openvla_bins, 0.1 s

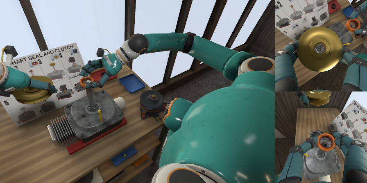R -188 -37 590, -82 56 16, -42 -76 50, 42, tips 0 -17 147, 12 40 146, -12 44 149. L -321 -6 487, -5 21 98, 100 4 5, 99, tips 0 56 146, 12 -59 147, -12 -61 147. Base. Camera 708, 7 -70 -71

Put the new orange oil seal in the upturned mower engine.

128 129 132 128 128 128 54 128 128 128 128 128 128 128 128 128 128 128 128 128 128 128 169 128 128 128 128 128 128 128 128 128 128 128 128
